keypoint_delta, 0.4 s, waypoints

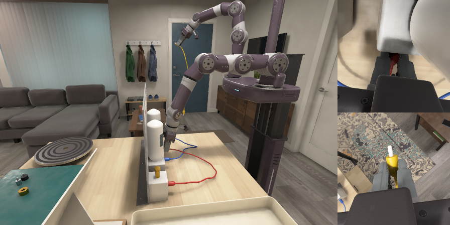R 82 -92 1421, -60 75 29, 43 0 90, 15. L -19 483 796, -21 97 10, -11 -13 98, 15. Base. Camera 540, 0 33 95, 100 1 0

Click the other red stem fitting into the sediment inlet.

R496500499508501514495501487 L501501499496501485493497515 B500500500
